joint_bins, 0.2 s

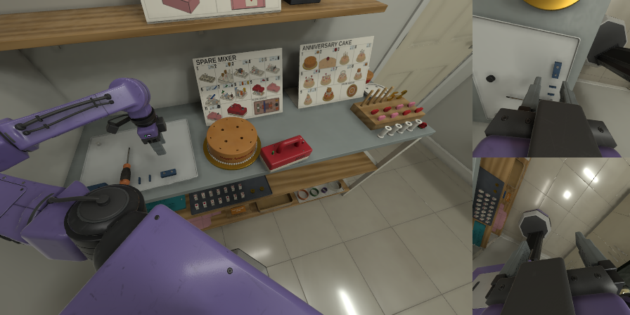R joints 163 74 57 118 9 -152 110, 339 -322 375, 0 0 -100, 0 -100 0, 94. L joints 70 119 110 132 -49 -104 4, 295 459 154, 0 0 -100, -68 -74 0, 40. Torso joints 780. Base. Head 31 55. Camera 110 35 625, 49 30 -82, 52 -86 0

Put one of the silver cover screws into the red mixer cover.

131 130 127 129 130 126 130 255 129 130 128 130 128 129 128 109 128 112 129 109 128 128
